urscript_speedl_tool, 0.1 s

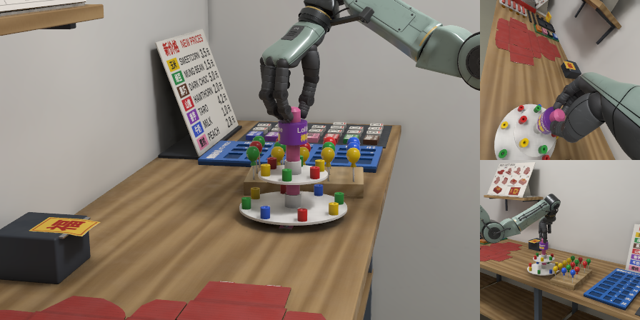R 95 268 1466, 1 100 0, -81 0 -59, 22, tips 19 35 148, 30 77 149, 8 76 149, -13 48 76. Base. Camera 1324, 0 24 97, 100 2 0

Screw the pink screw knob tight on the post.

speedl(in_tool([0.000, 0.000, 0.000, 0.00, 0.02, 1.54]), a=5)
rq_move(240)
set_thumb([0.005, 0.026, -0.008])
set_index([0.000, -0.011, -0.002])
set_middle([0.000, -0.012, -0.002])
set_ring([0.000, 0.000, -0.013])
set_base([0.000, 0.000, 0.00])
